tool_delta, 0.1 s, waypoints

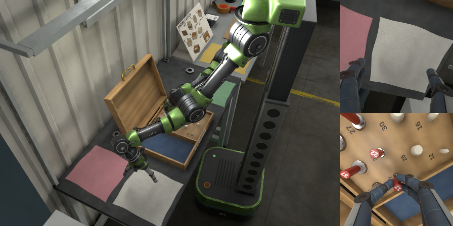R 8 1280 1158, 2 100 -5, 58 -6 -81, 5, tips 0 -12 145, 12 8 146, -12 12 146. L -143 1252 773, 0 100 0, 96 0 -29, 126, tips 0 75 145, 12 -74 147, -12 -74 147. Base. Camera 1357, 0 73 69, 100 0 0

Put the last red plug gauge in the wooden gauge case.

R500500505500500500495t500512495i500490495m500488494 L500500500500500500500
